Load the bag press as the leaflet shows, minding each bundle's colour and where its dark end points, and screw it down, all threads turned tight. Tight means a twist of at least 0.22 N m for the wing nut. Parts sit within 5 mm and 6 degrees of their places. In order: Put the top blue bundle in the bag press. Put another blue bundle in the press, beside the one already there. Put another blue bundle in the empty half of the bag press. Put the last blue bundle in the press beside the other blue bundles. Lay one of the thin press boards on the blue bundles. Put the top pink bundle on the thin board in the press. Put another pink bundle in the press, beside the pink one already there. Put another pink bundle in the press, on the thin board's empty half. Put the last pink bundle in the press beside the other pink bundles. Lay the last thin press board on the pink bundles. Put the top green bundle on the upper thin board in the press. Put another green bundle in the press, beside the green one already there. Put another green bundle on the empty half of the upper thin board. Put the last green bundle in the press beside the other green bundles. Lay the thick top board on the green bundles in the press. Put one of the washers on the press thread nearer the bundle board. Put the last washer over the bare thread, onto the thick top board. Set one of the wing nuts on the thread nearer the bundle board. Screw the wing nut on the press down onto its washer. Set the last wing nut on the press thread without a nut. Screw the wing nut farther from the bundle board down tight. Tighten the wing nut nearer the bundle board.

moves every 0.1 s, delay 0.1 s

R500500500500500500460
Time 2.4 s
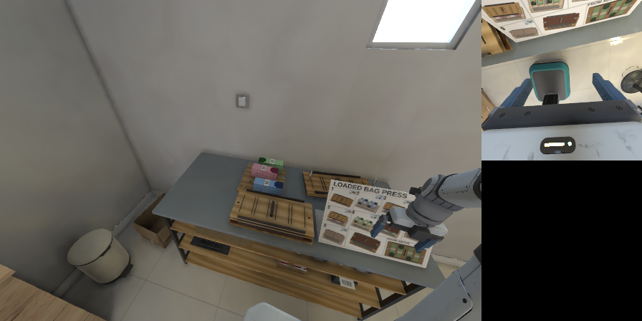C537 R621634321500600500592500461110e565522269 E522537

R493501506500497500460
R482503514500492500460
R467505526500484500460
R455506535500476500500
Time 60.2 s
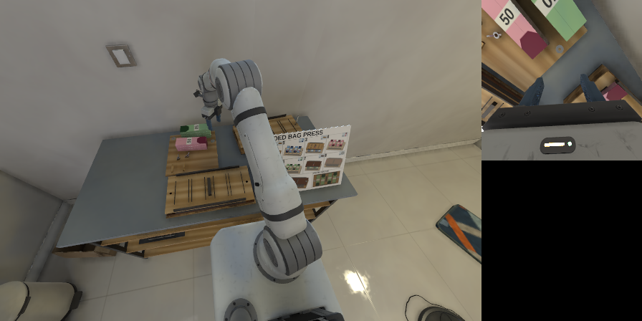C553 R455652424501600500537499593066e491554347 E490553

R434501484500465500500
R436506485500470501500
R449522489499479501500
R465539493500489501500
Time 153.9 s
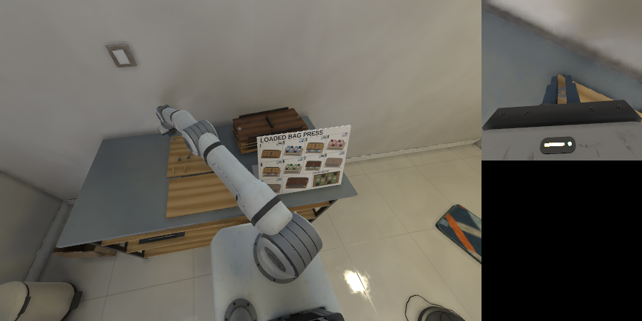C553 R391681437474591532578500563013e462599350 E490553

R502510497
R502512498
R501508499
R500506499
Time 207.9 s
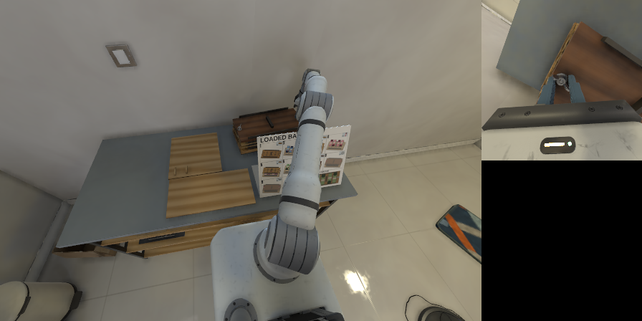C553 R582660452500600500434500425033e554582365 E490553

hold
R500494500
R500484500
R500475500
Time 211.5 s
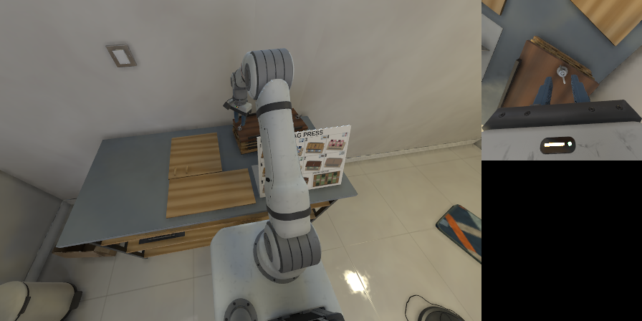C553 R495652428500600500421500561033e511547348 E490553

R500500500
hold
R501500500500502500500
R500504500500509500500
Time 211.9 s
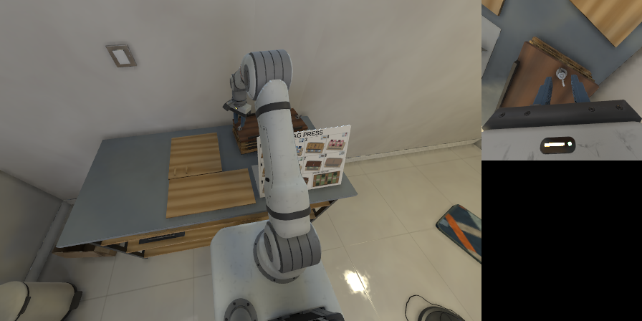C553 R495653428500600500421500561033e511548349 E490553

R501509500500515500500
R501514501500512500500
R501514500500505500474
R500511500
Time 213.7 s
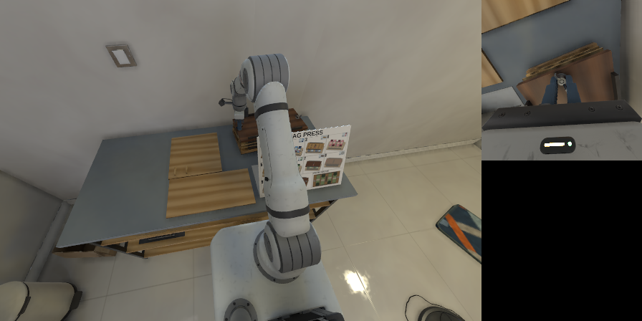C553 R495659428500600500522500598014e510551351 E490553

R500500500500560501500
R500500500500561501505
R501500500500561501500
R501500500500561501500
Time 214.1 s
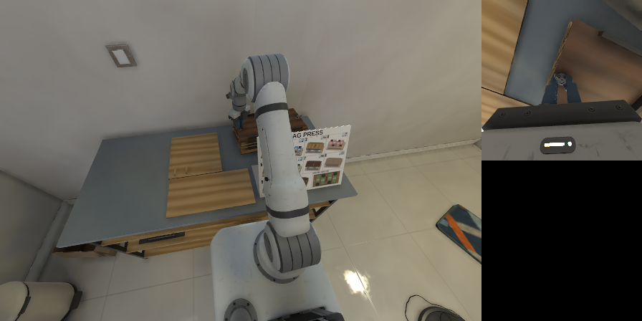C553 R495659428500600500586500551015e510551351 E490553

R501499500500561500500
R500499500500562500500
R500499500500562500505
R500499500500563500505
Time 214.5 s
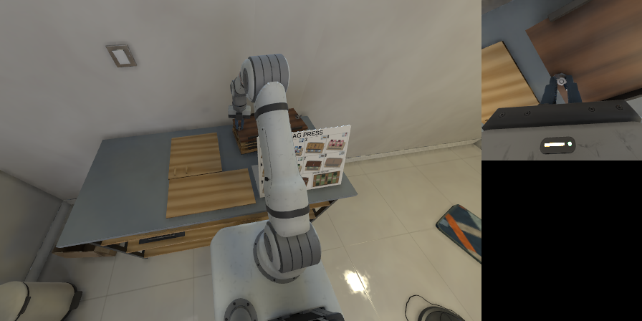C553 R495659428500600500597500475018e510551351 E490553

R500499500500560500505
R501500500500542500505
R501500500500522500505
R501500500500510500505
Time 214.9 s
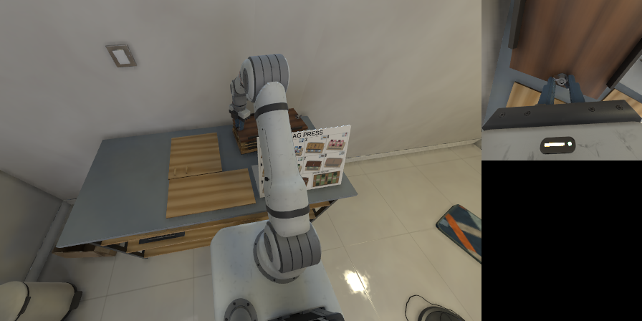C553 R495659428500600500566500425023e510551351 E490553

hold
R500500500500506500505
R500499500500505500516
hold
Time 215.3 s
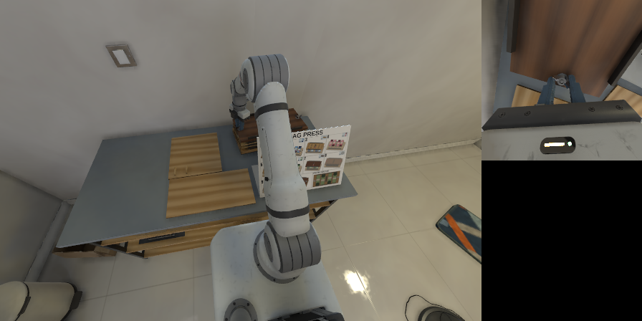C553 R495659428500600500564500423024e510551351 E490553

hold
hold
R500494500
R500481500
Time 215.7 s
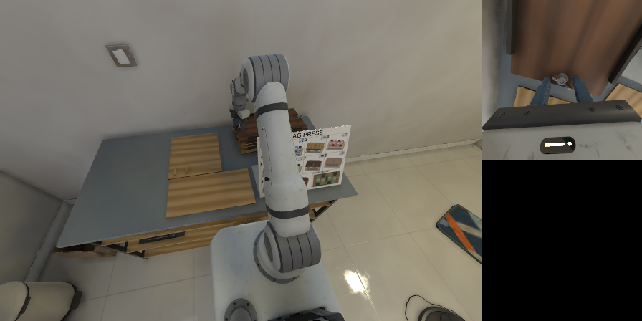C553 R495659428500600500561500421040e510550351 E490553

R502466498
R505455494
R511451486500500500530
R519451476
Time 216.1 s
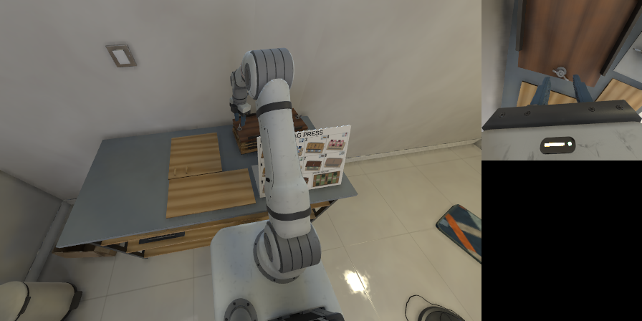C553 R496645427500600500561500420040e512542344 E490553

R524458471
R522469474
R514483482
R506493492
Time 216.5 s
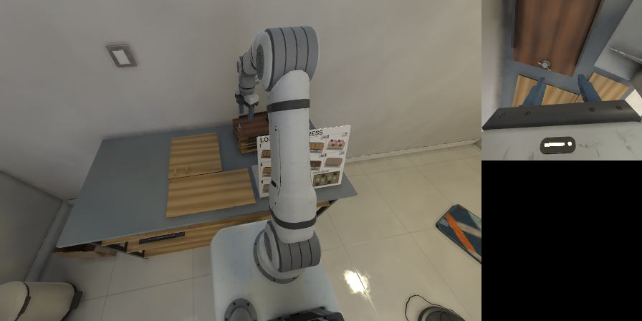C553 R504631418500600500561500420062e516533334 E490553

hold
hold
hold
hold
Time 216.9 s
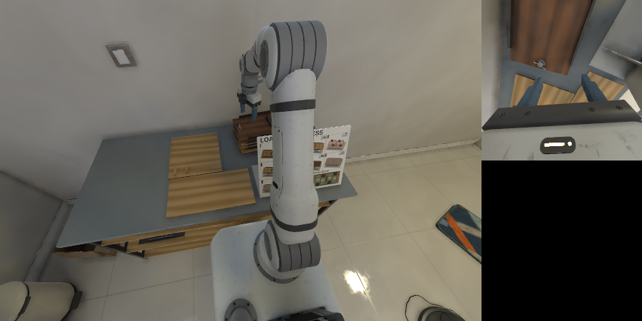C553 R505629415500600500561500420070e517531332 E490553

hold
hold
hold
hold
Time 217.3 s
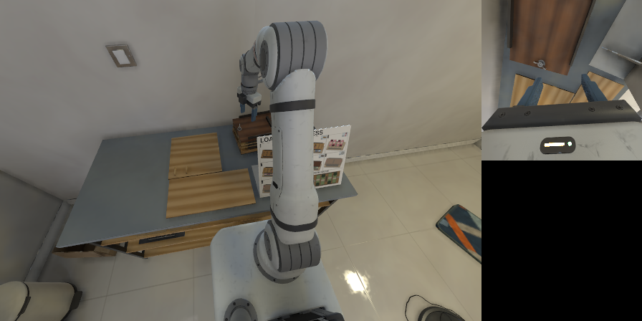C553 R505629415500600500561500420070e517531332 E490553

hold
hold
hold
hold
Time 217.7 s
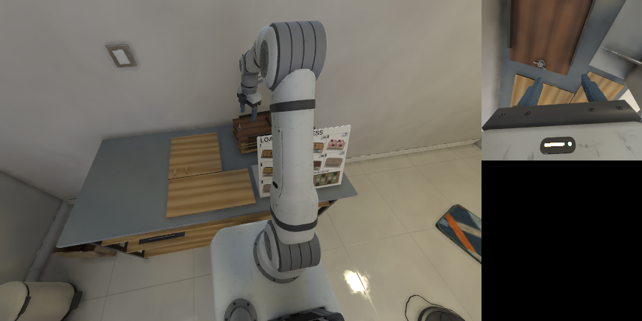C553 R505629415500600500561500420070e517531332 E490553

done
